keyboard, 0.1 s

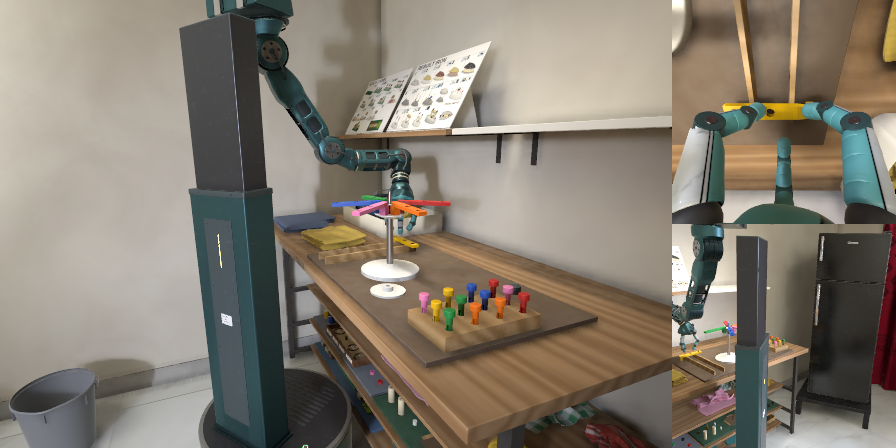R 215 310 1317, 0 100 0, 15 0 99, 50, tips 0 -33 153, 29 17 152, -29 17 152. Base. Camera 401, -1 21 98, 100 3 0

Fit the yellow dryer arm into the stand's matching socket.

-
